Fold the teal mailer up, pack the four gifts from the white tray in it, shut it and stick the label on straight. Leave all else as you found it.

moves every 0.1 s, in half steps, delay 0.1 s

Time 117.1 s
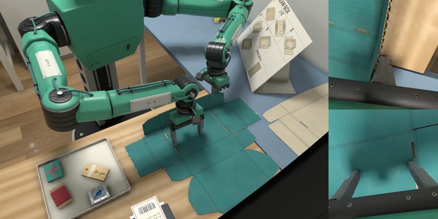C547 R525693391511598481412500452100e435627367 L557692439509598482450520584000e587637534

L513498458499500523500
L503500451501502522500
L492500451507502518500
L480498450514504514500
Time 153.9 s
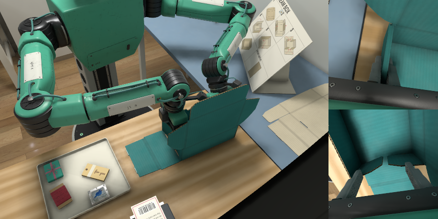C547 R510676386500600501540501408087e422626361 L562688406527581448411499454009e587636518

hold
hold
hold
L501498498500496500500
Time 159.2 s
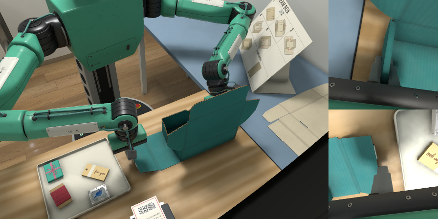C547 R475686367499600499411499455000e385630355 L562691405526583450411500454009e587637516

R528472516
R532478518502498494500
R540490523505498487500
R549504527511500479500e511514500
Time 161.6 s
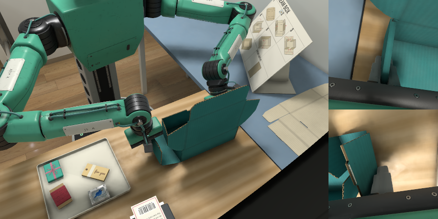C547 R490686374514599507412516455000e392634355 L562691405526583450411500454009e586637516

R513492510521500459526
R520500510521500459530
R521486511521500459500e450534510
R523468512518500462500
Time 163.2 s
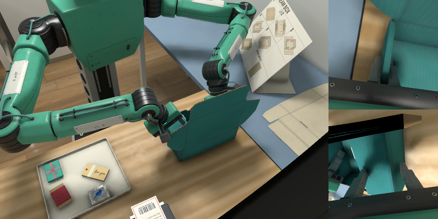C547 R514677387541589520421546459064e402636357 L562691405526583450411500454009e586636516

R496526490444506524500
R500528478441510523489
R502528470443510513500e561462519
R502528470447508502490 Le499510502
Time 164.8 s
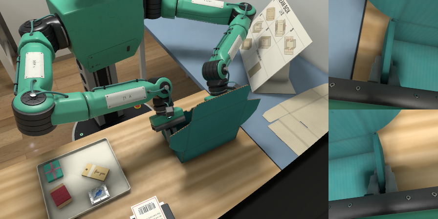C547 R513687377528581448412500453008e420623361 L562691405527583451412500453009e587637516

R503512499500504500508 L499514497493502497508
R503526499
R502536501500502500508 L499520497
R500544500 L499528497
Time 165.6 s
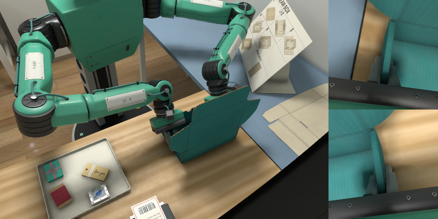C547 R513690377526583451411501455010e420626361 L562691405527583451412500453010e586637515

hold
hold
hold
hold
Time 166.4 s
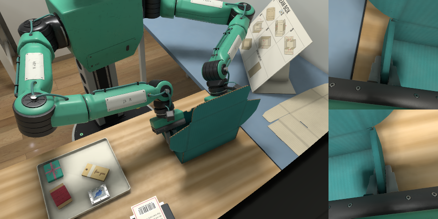C547 R513690378526584451411501454010e420626361 L562691405527583451412500453010e586638515

R501478498494502498500 L498480495494502498500e500488500
R490460513512502507500 L491458511512500507500e499474491
R482432527532500516500 L484430528532500516500e499450478
R476414537543500520500e490484498 L478416536543500522500e495440470
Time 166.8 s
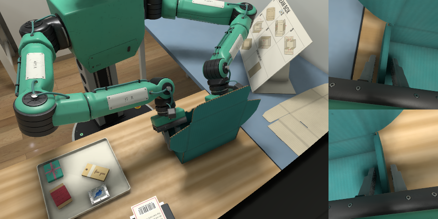C547 R513686378524585452411499455030e420622361 L562687404525585453411500454031e587635515

R469412537543498520500e483468499 L479416541542504524500
R449426518532494516500 L492424540526518522500
R427446493520490510539 L507442540509534519500
R405470473510486506500 L524456541495548517500e510500565
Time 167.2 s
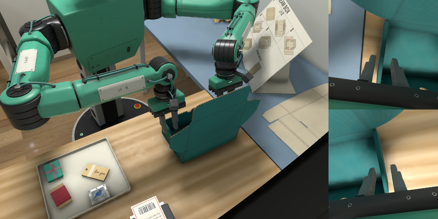C547 R507669384512597478412500453030e415615360 L559671412509596475409498458031e586625512

R394488458504482502500 L536470539487554516529e509508577
R389500449502478501500 L544476540482556516500
R392510448501474503500 L545480538481556518500
R397520446501462503500 L549480529480558517500
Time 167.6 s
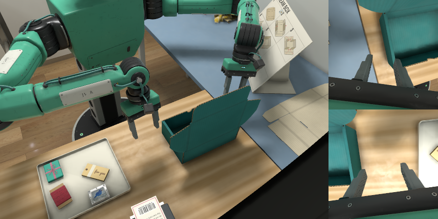C547 R486665376512598483418500442069e392616356 L566663420487594469401484495054e588627528

R399532445503450503500e374528510 L550480515477554514500
R402538444503444503500e384526519 L552480489466536508500
R402540444501442503500 L556478465452514501500
R401542446501442503500 L564476445442500498500
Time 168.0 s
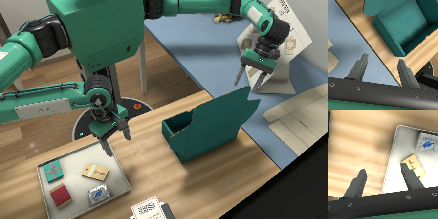C547 R465671364516598489442500419069e365622358 L577659422465585461408477533060e588631535

R410546451501446503500 L571472428439494496500
R441582469501464503500 L575470419437492495500
R479608489e487532505 L571472424441492495500e497540481
R497580501 L549482451460494496500e498524484
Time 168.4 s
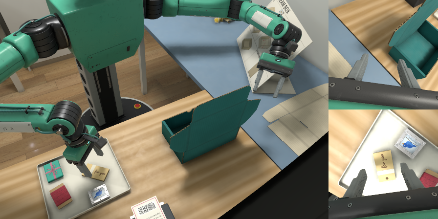C547 R448682355518598496474500403069e346629364 L591653408467562428407494538060e587639536

R499530502 Le499512493
hold
R497502503
hold
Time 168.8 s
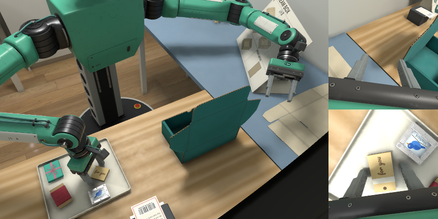C547 R448692354517598496475500403069e346631364 L598651402470549418407502536060e587642535

L498498499
R496490505
R488470508500502500500
R488472508500504500500
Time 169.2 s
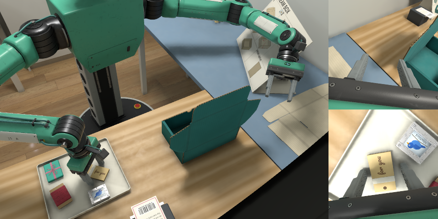C547 R447692355517598496475500403069e346631364 L598651402470549418406502535060e587642535

R491504505
R497524501
R500518500
hold
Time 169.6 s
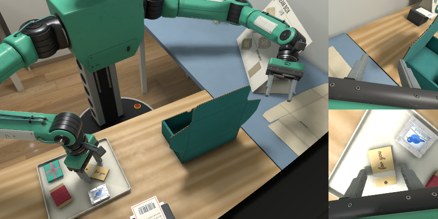C547 R446691355517598496473501404069e345631365 L598651402470549418406502535060e587642535

hold
R499498502498500499496
hold
R497498501500500500496
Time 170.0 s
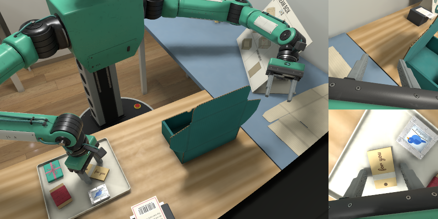C547 R446692355517598495473500404066e345631365 L598651402470549418406502535060e587642535

hold
R499498502500500500496
hold
R499498502500500500496
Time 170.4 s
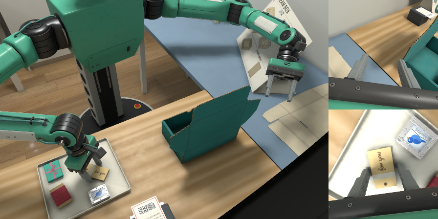C547 R446692355517598495473500404058e345631365 L598651402470549418406502535060e587642535

hold
R497500501500500500496
hold
R499498502500500500496
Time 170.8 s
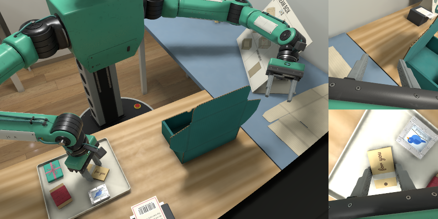C547 R446692356517598496473500404050e345631365 L598651402470549418406502535060e587642535

hold
R500498500500500500496
hold
hold
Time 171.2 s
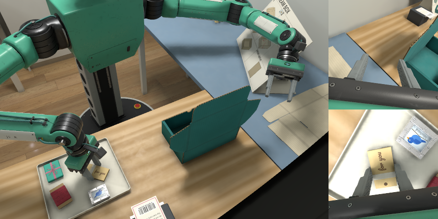C547 R446692355517598496473500404044e345631365 L598651402470549418406502535060e587642535

hold
R505456504500498500496
R520416510500492500500
R553408522500474500500e555466478
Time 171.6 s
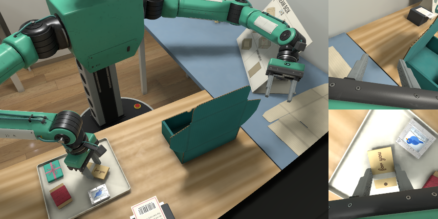C547 R447686356517598496474500403044e345630365 L597651402470549418406502535060e587642535

R587428536500456500500
R605440544500448500500
R611448546500446500500
R610454548500446500500
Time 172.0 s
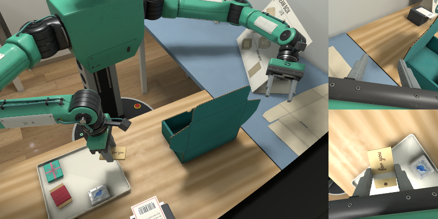C547 R465672363517599501505500400044e360624359 L598651402470549418406502535060e587642535

R609460550501450498500e622480484
R608474554501466498500e620484492
R609486556499482497500e617486499
R610496559499492497500e621490507
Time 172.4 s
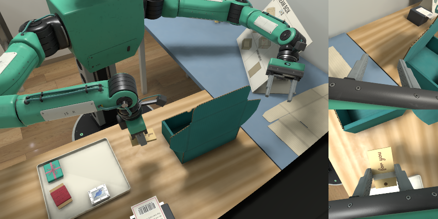C547 R488665374516599507535501406044e385620356 L598651402470549418406502535060e587641535

R612496560499494497500
R611498562500492500500
R611500562500492500500
R611500562501492498500e616498538
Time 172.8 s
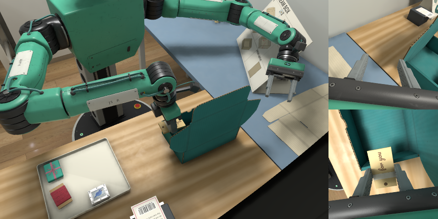C547 R512665386515599507541501409044e411618359 L598651402470549418406502535060e587642535

R609500561499494497500
R605502559499494497500
R601510555499492497500
R578534541
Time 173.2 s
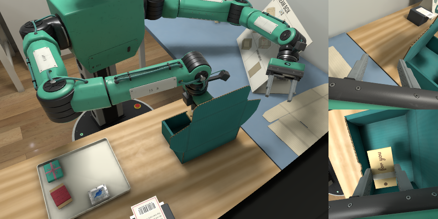C547 R535665399515599508545501411044e436618368 L598651402470549418406502535060e587642535

R552564526501498498500e551530532
R525596508501498498500
R508610497
R498592495
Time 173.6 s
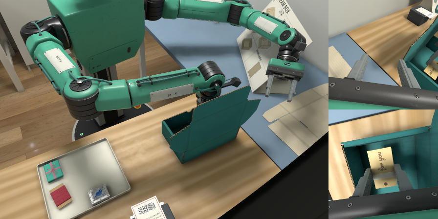C547 R546681403515598509548501412044e448624375 L598651402470549418406502535060e587642535

R496562498
R496528500
hold
hold
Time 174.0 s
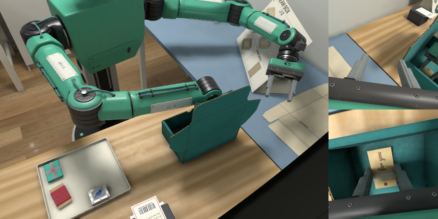C547 R546692403515598509548500412044e448633375 L598651402470549418406502535060e587642535

hold
R497500501500500500516
hold
hold
R498496499
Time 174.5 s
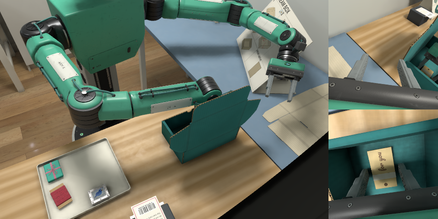C547 R546693403515598509548500412060e448633375 L598651402470549418406502535060e587642535

R497468501
R497416503
R489384500
R476386494e483438493
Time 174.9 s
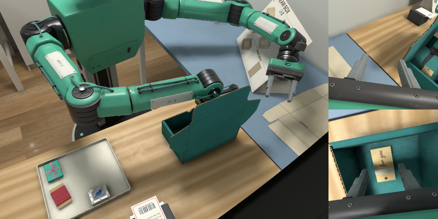C547 R546682403515598509548500412060e448630375 L598651402470549418406502535060e587642535

R454414481500500500525
R425446462
R401474447
R386488441500498500500
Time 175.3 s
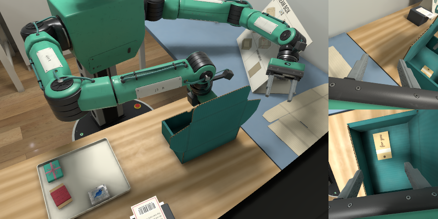C547 R534666398516598508548500412085e439619370 L598651402470549418406502535060e587643535

R382494440e392506453
R382498440502498501500e384500460
R382498440502498501500
R381498437501496503500
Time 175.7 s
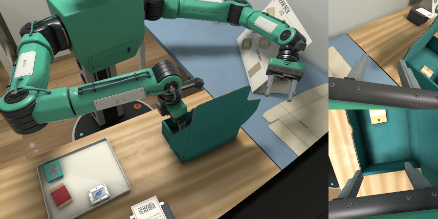C547 R510665385516598509549500413085e415620360 L598651402470549418406502535060e587642535

R379498436
R379500436e378512490
R382504435500496500500e383508499
R383512433500494500500
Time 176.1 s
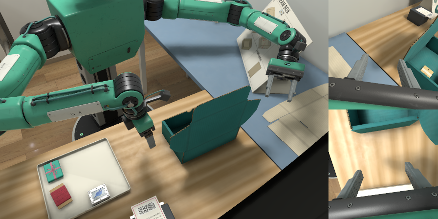C547 R485665372515598509550500414085e389622356 L598651402470549418406502535060e587643535

R385522432499492502500
R386524431499492502500
R389526434499492502500e401516524
R387526433500492500500e403514529
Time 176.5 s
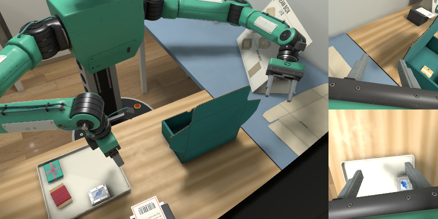C547 R462669358515598510555500417085e365626358 L598651402470549418406502535060e587642535

R387526433500492500500e411514532
R390526432501492503500e421516532
R389526434501490503500e432514532
R390526432500490500500e438506535
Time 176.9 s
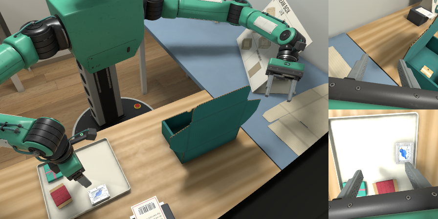C547 R438675343514598511560500420085e345629365 L597651402470549418406502535060e587642535

R413518448e455506525
R455508477e482504512
R491500496499500502500
hold
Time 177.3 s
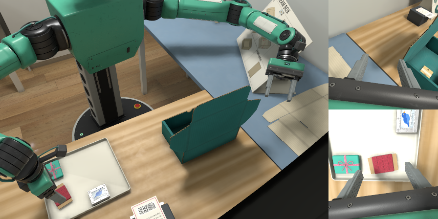C547 R424679334514598512563500423085e334630371 L597651402470549418406502535060e587643535

hold
hold
hold
R498496504
hold
